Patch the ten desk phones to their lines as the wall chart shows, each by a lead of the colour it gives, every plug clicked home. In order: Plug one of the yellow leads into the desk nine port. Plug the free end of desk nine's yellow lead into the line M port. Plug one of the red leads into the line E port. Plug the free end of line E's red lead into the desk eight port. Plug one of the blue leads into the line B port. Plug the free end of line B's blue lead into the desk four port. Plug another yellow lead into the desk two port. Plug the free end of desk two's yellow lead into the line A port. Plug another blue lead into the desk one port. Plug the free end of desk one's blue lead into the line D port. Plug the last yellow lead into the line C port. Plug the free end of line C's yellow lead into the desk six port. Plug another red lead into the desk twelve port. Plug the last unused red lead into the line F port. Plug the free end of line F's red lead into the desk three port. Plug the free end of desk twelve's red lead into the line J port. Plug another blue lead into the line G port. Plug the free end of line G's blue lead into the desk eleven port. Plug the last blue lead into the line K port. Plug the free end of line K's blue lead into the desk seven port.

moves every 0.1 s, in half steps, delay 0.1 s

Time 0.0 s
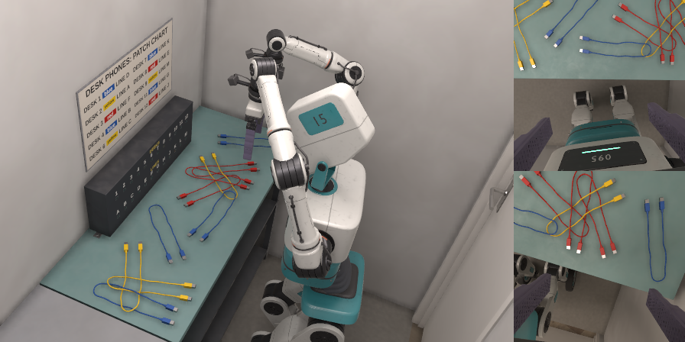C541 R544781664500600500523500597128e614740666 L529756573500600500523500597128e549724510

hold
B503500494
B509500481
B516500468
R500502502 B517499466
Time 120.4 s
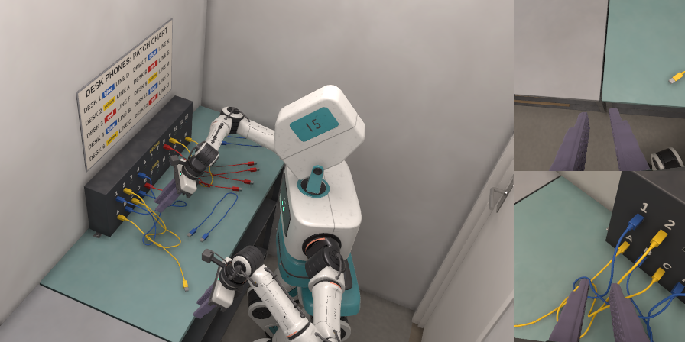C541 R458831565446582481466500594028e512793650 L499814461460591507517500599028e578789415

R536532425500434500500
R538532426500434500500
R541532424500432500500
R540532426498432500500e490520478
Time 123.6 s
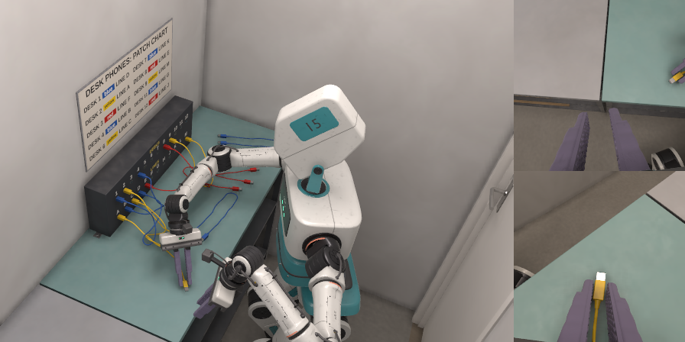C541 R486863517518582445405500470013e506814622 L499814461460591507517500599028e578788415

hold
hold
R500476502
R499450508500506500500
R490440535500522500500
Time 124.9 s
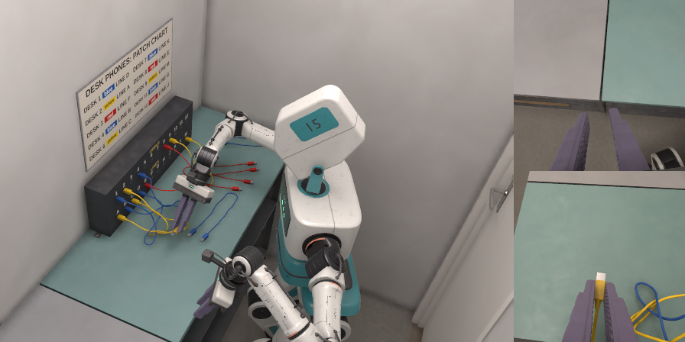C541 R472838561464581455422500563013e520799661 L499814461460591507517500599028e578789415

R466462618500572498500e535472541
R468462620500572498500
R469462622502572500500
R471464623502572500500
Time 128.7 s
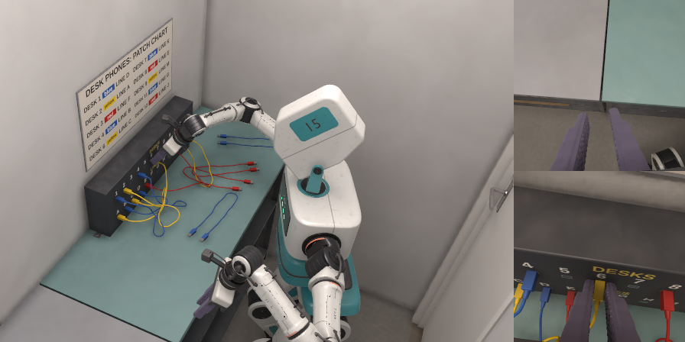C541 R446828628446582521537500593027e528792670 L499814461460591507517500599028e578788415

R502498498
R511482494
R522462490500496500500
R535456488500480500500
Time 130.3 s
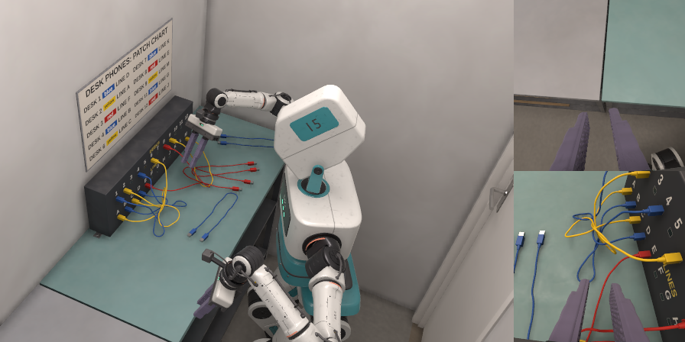C541 R479829625474584453413500549028e561795688 L499814461460591507517500599028e578788415

R552526506504432499500
R552526506504430501500
R551526508502430500500
R551526509502432498500e476502496
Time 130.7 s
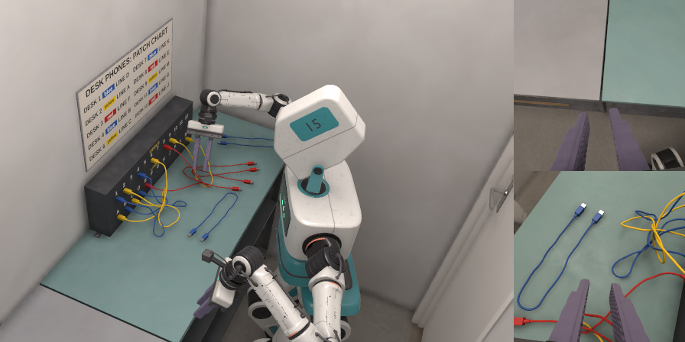C541 R489834626497585448400500506028e559796687 L499814461460591507517500599028e578788415

R551526509504432501500e475502491
R551524511504432501500e477502494
R550526513504432501500
R548526513504432503500
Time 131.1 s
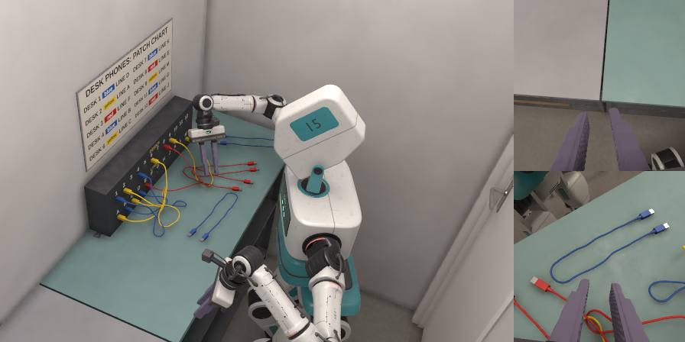C541 R501840628523586455411500455028e554797686 L499814461460591507517500599028e578788415

R548526513502432502500
R548526515502434500500
R546526517502434500500
R545526519502432502500
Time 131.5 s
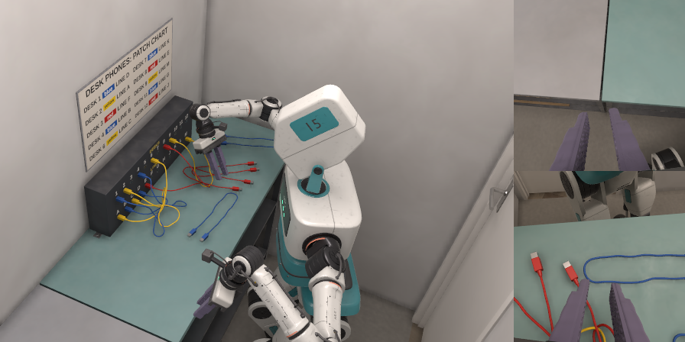C541 R512846632542587475450500413028e549799683 L499814461460591507517500599028e578788415

R543524518502434502500
R538520515502442502500
R530518512500452502500e498494500
R521514508500464500500
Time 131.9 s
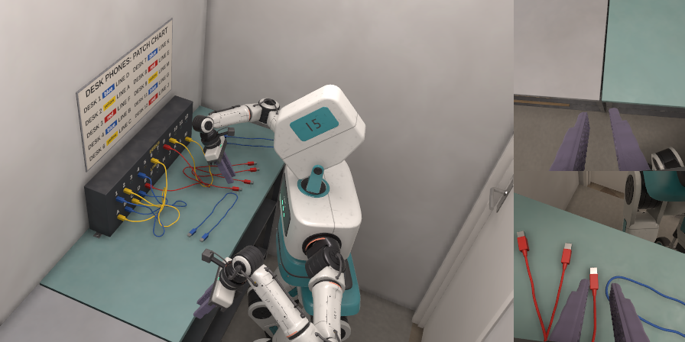C541 R521851635547588496492500400028e548800683 L499814461460591507517500599028e578788415

R513508506500476500500
R508504503
R502500500500498500500
hold
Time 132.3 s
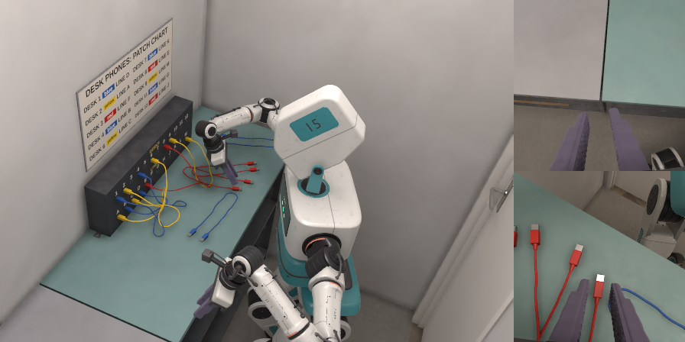C541 R523852636547588502504500400028e548800683 L499814461460591507517500599028e578789415

hold
R504518499500502500491
R509538498500504500500
R508544499500504500500
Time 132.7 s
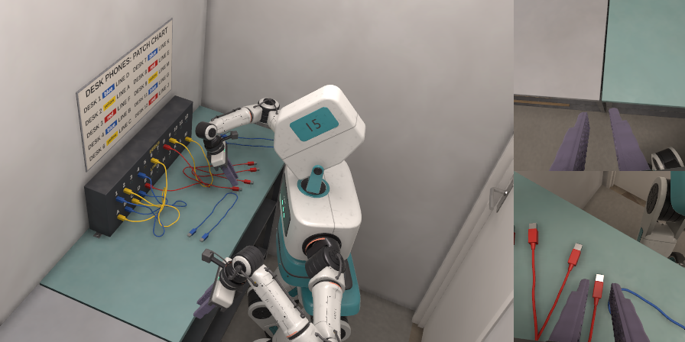C541 R524856635547588501502500400019e549801683 L499814461460591507517500599028e578789415

R504540499
R502530500
R500520500
R500510500
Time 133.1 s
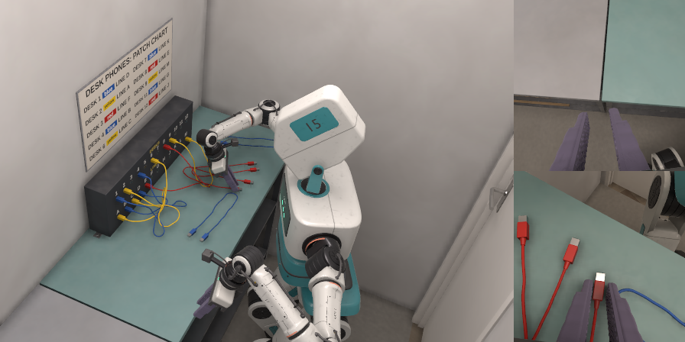C541 R524863635547588501501500400019e550802683 L499814461460591507517500599028e578789415

hold
R500504500500502502481
hold
hold
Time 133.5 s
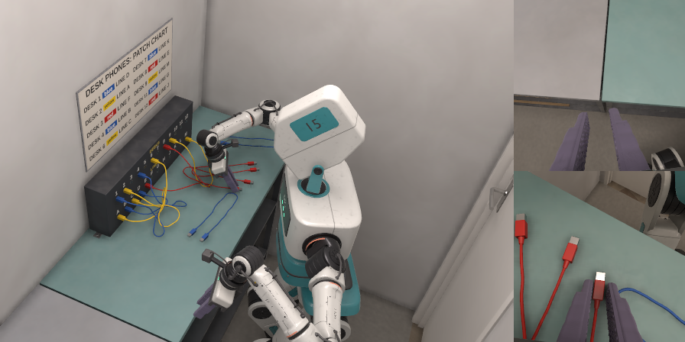C541 R524863635547588500501500400019e550802684 L499814461460591507517500599028e578789415

hold
hold
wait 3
R500480502
R499456504502504500500
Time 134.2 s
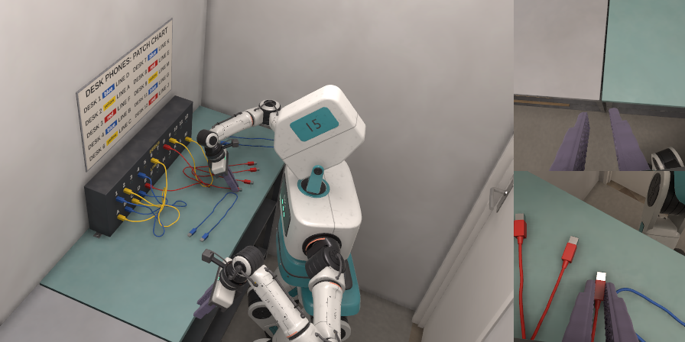C541 R524863635547588500501499400013e550802684 L499814461460591507517500599028e578789415

R492444509500524498500
R485446516500544498500
R480458521500558498500
R477470524500566498500
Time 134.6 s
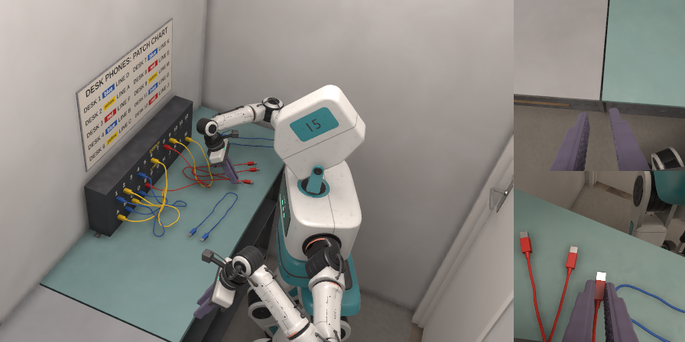C541 R522853637546588492483500401013e553799685 L499814461460591507517500599028e578789415

R475478524498568500500
R473478525500568500500
R473478527500568500500
R473478527500568500500
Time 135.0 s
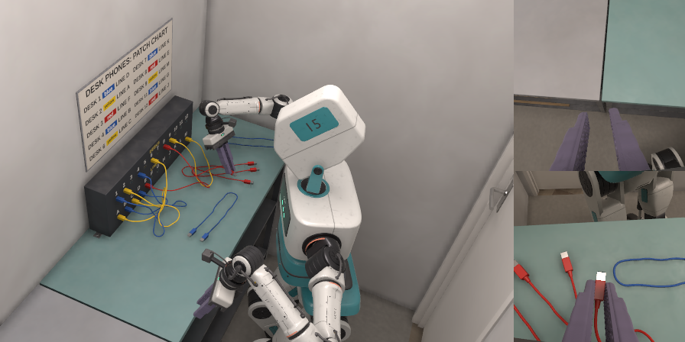C541 R516846643535588467432500427013e565797688 L499814461460591507517500599028e578789415

R473478527500568500500
R471476527500568500500
R468476529498568500500
R468478531498568502500
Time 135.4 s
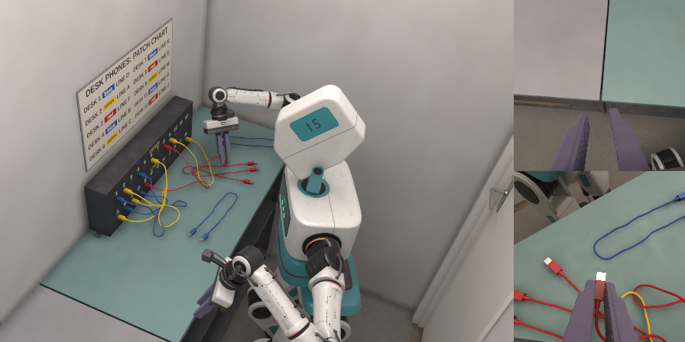C541 R511842649517588455406500465013e573795690 L499814461460591507517500599028e578789415

R469478533500568502500
R469476533500568500500e547498501
R469476535498570500500e543500500
R469478537498570502500e541500497
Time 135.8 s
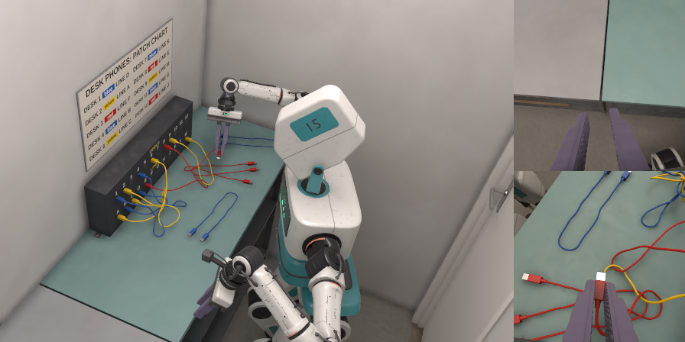C541 R503836657488587453403500524013e586793690 L499815461460591507517500599028e578789415

R471478537500568502500
R470478539500568500500
R470478539500568500500
R472480542500568502500
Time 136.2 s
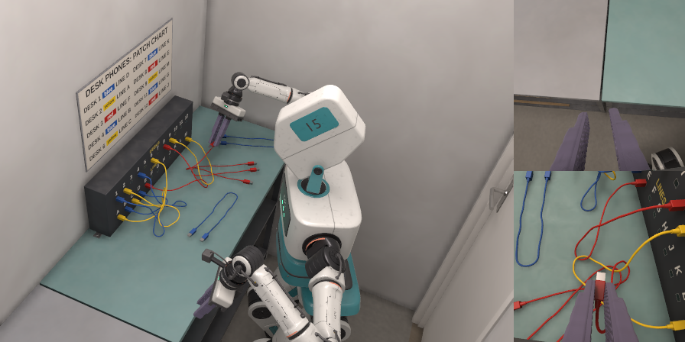C541 R496831665465587465428499569013e593792689 L499814461460591507517500599028e578789415

R474484542500570502500
R474490542498570502500
R474494542500568502500
R476496544500568502500e489500502
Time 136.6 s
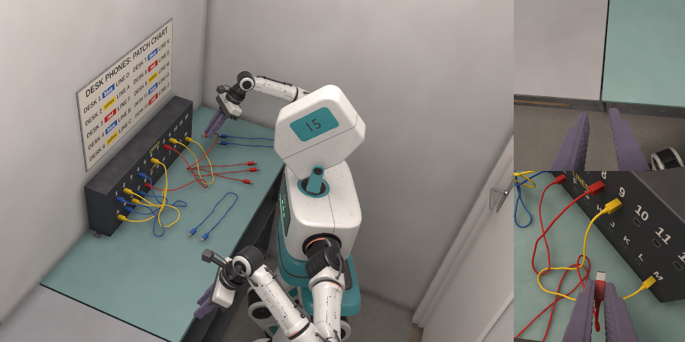C541 R491828675451586487473499596013e596791688 L499814461460591507517500599028e578789415

R477498545500570500500
R477498545500568500500
R468502541500556502500
R457504537500540502500
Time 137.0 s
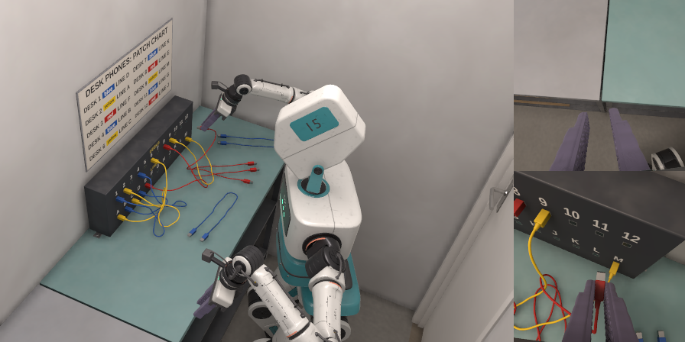C541 R485827684450586513523499597013e588791690 L499814461460591507517500599028e578788415

R458504529500522500500
R466504518
R480502509
hold
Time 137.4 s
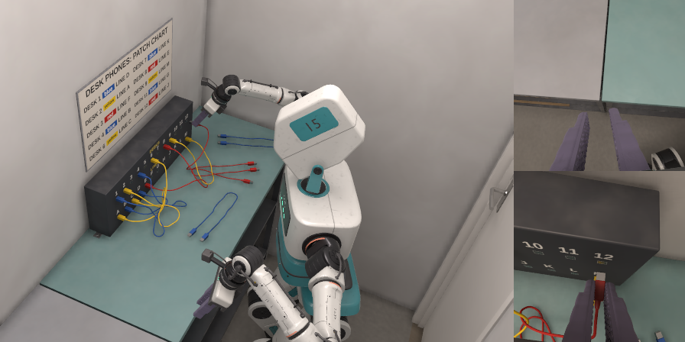C541 R477828690453586519537499593013e579793690 L499814461460591507517500599028e578788415

hold
hold
hold
R496502499
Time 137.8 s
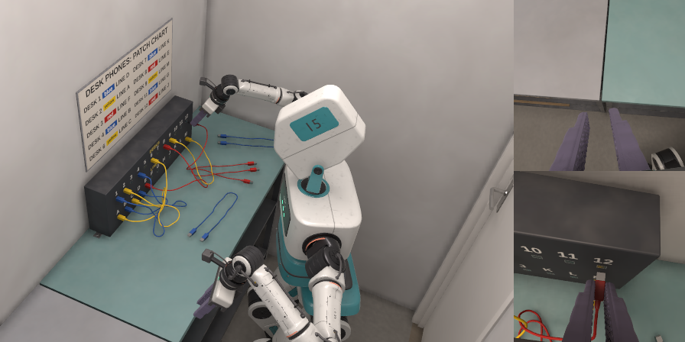C541 R477828690452586519537499593013e580793690 L499814461460591507517500599028e578788415

R491502502
R489502504
R491500504
R491500504
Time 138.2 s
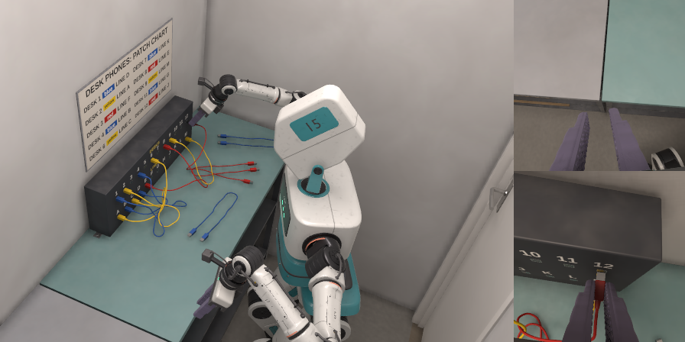C541 R475829690452586519536499593013e578793690 L499814461460591507517500599028e578788415

R489500504
R489500504
R487500504
R485500505
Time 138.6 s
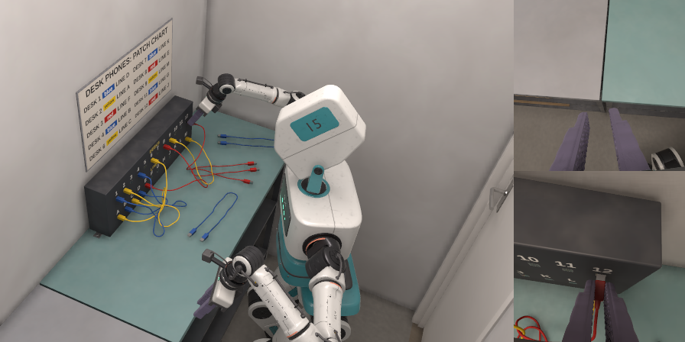C541 R473829691453586519537499593013e576793690 L499814461460591507517500599028e578788415

R485500505
R482500507
R478500508
R476500510
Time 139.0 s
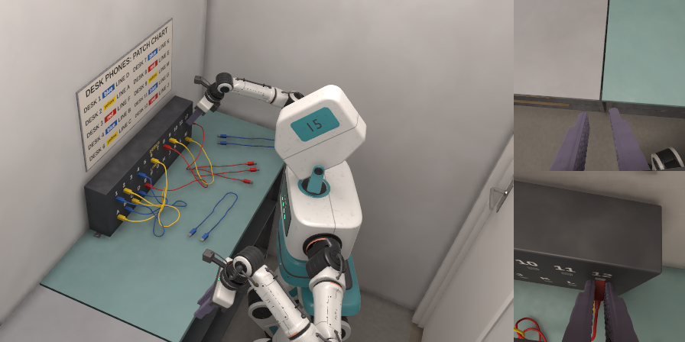C541 R472829692454587519536499593013e573794690 L499814461460591507517500599028e578788415

hold
hold
hold
R491500502503502507510
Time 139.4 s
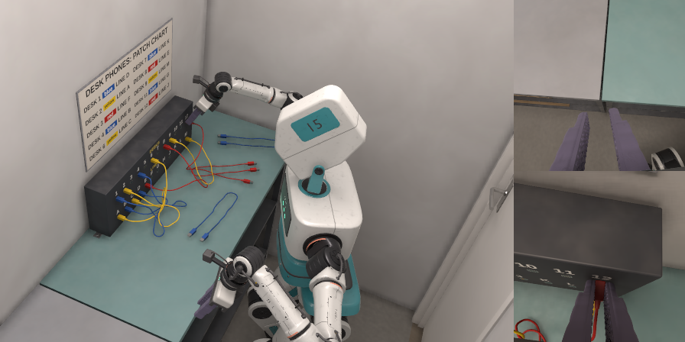C541 R472829692454587519536499593013e572794690 L500814461460591507517500599028e578788415

R500500500503502507515
R502500498501500504500
hold
hold
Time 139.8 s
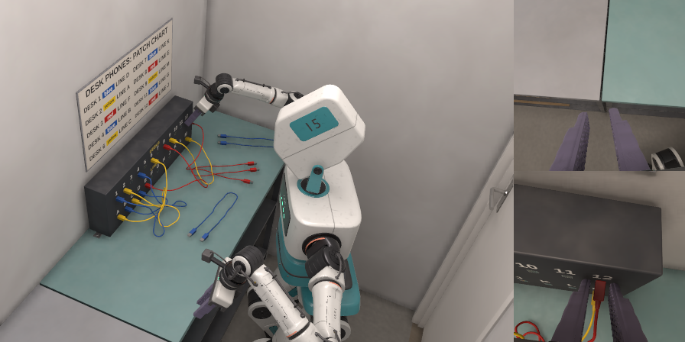C541 R472829691453586520537499593028e574794690 L499814461460591507516500599028e578788415

R502498500
R511482498
R518462489500498500500
R527450466500492498500
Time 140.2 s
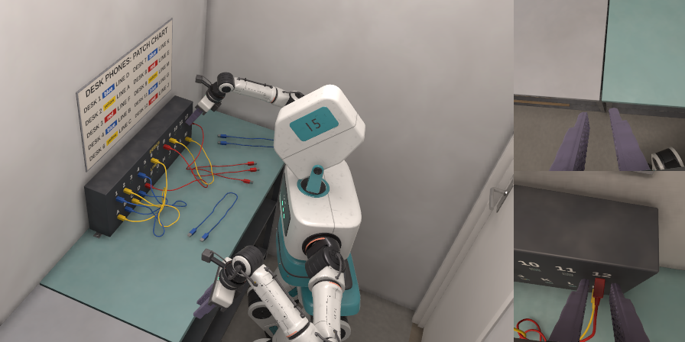C541 R474824691452586519537499593028e575793690 L499814461460591507517500599028e578788415

R531452443499484496500
R532466416499474496500
R531484396497466493500
R533492390498464491500
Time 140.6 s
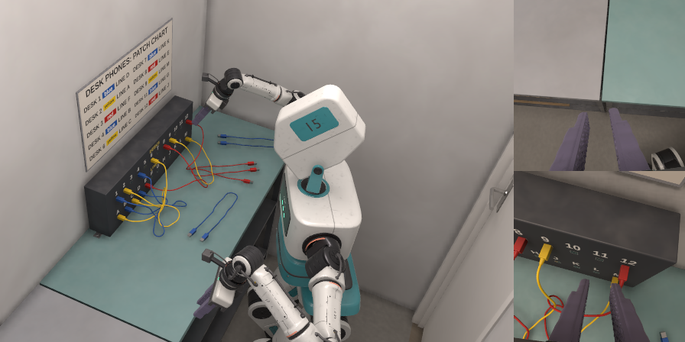C541 R481817673452587510519499598028e575793690 L499814461460591507517500599028e578788415

R531494388498462491500
R529494385499462492500
R531494388499464492500
R528496402499468492500
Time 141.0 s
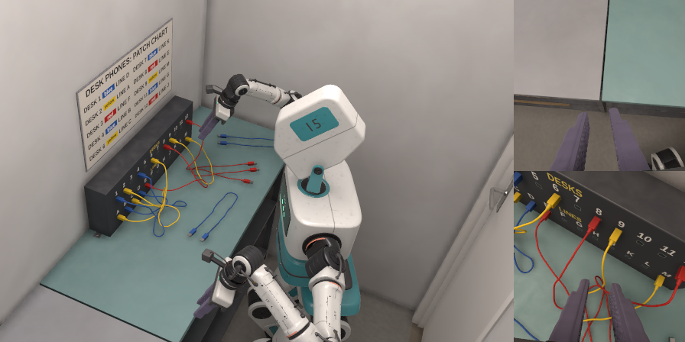C541 R488815649456590498492499600028e569793689 L499814461460591507517500599028e578788415

R523496419499472494500e463498491
R515496440499480496500e473496493
R511498461499486496500
R506500481
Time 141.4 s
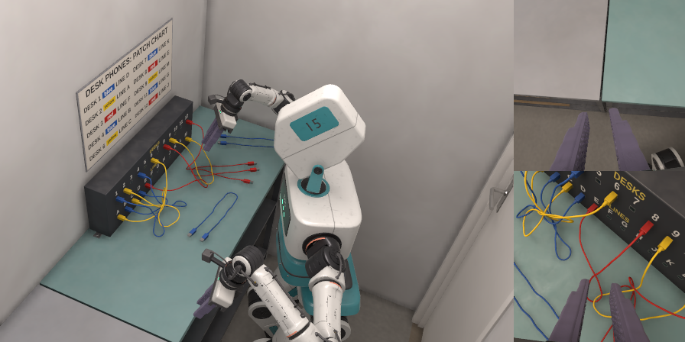C541 R492814635460591491476499597028e562793688 L499815461460591507517500599028e578788415

R501500494
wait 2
B500500499
B500500494
B500500484
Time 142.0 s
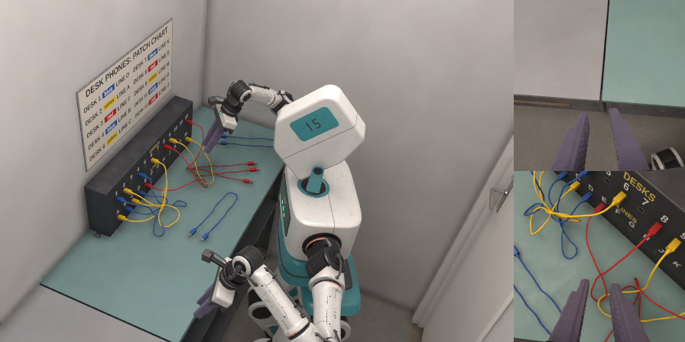C541 R492814635461591490475500597028e562793688 L499814462460591507517500599028e577788415

B500500473
L500500502 B500500462
R502500502 B500500453
L498500502 B500500444
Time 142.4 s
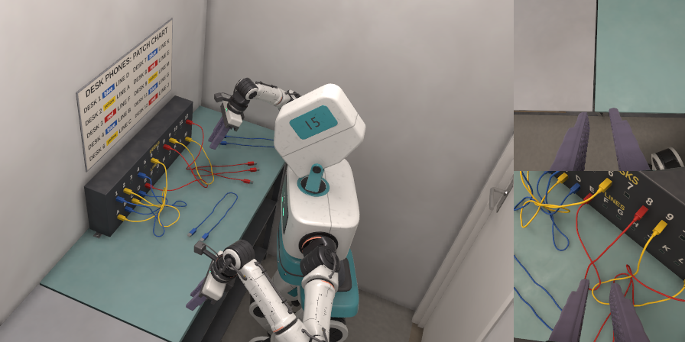C541 R500814644460591494485500599028e577793691 L491814471461591511526500597028e562788418

B500500437
L500500502 B500500431
B500500426
R502500500 B500500423
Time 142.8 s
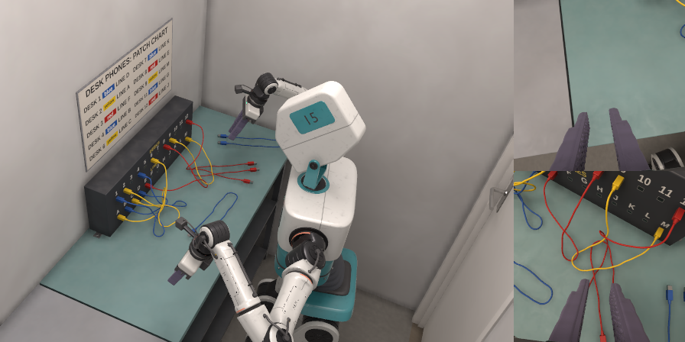C541 R520814662460591502505500600028e607793692 L476815494464591518545500589028e534788428

B500500422
B500500423
B500500426
B500500430
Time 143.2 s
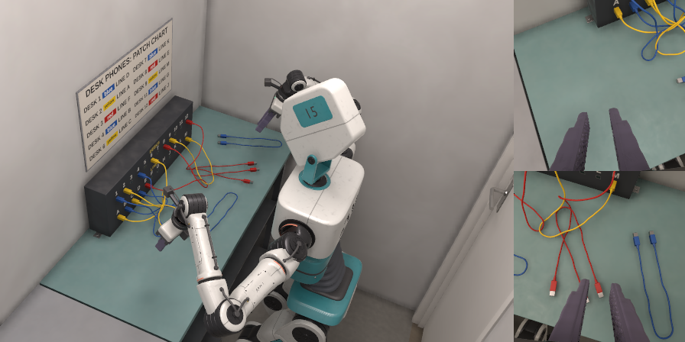C541 R549814676461591512528500596028e640793685 L466814524469591526565500576028e507788446

B500500435
B500500442
B500500451
R498500500 B500500460
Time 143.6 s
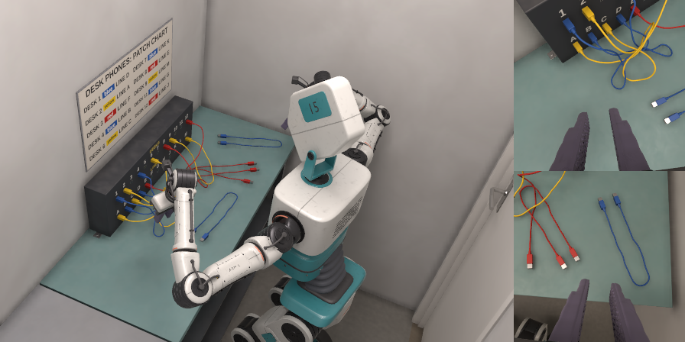C541 R573814683464591519546500589028e663793675 L463814550475591532578500563028e489788464

L500500498 B500500470
B500500481
R498500500 L498500498 B500500492
L498500498
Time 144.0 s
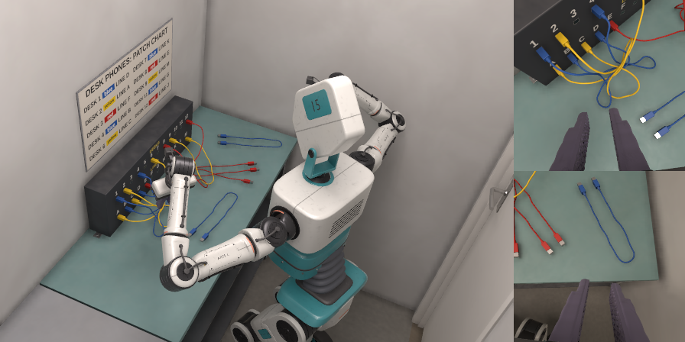C541 R583814685466591522553500585028e670793671 L463814560477591534583500556028e484788471

R498500500
hold
hold
L513506519500508500500
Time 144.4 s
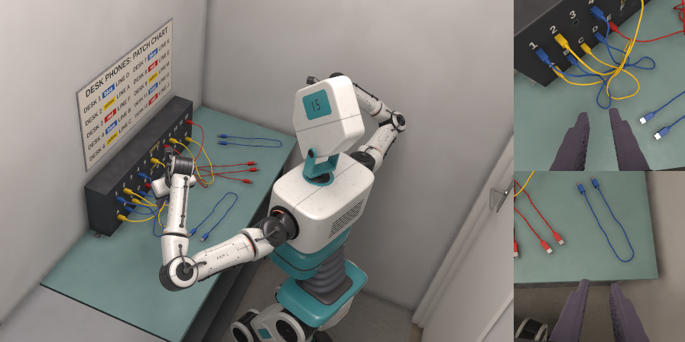C541 R583814684466591522553500585028e670793671 L463814560477591534583500556028e484788471

L527514542502518500500
L541520563504530503500
L553526577504536503500
L561530589504542501500
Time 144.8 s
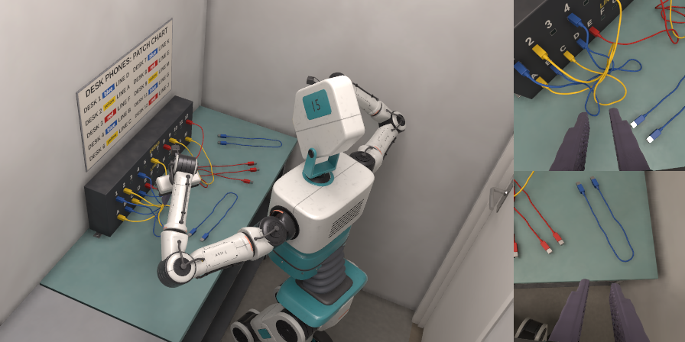C541 R583814684466591522553500585028e670793671 L468817568481591538589500545028e482787474

L566532596504546501500
L567532598506546501500e470486564
L567532598506546499500e472484572
L567532598506546499500
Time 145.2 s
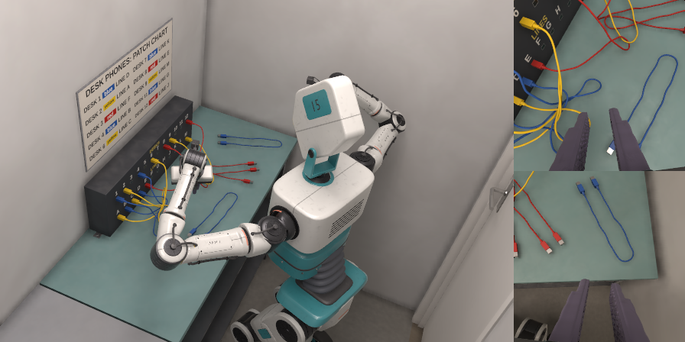C541 R583814684466591522553499585028e669793671 L484825591496589545600500509028e473783492

L568534596506546499500
L568534596506546499500
L570532596507546497500e486506599
L568532596507546497500e492512600
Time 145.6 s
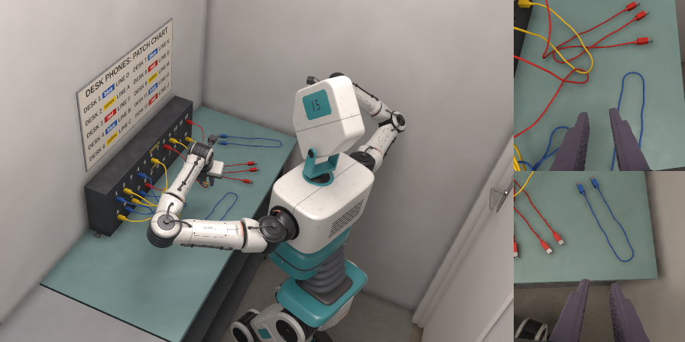C541 R583814684466591522553499585028e669793671 L500833612513588546596499474028e469784513

L568532594506546499500e499520606
L568532594507546497500e507526607
L566532594507546497500e516528609
L566532594507546497500e526534611
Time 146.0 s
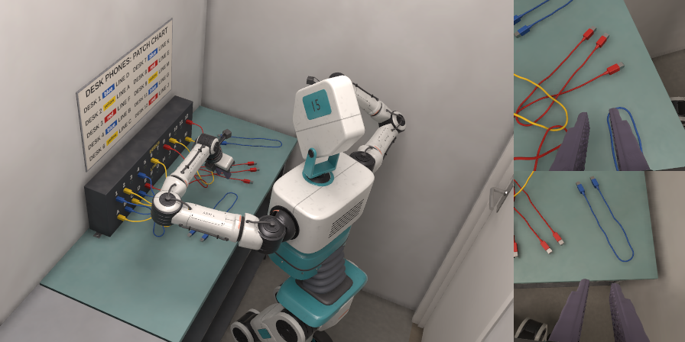C541 R583814684466591522553499585028e670793671 L515840632531586541581499442028e470789537

L566532594507546497500e538538613
L566534594505544497500e552538615
L565534589505544497500e566532614
L556528580505538497500
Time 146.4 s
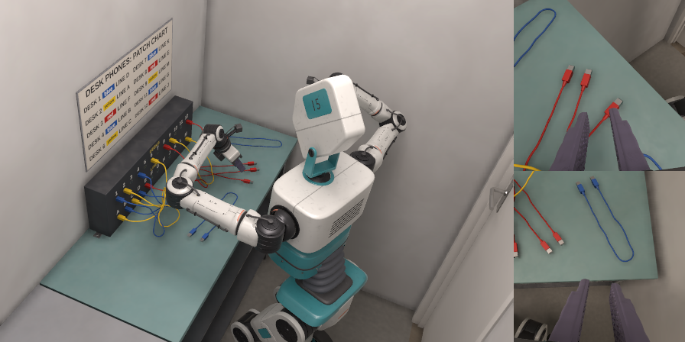C541 R583815684466591522553499585028e670793671 L530847652546584530556499417028e482797563

L545522565504532499500
L532516547502524498500
L520512532502514498500
L509506518502506500500
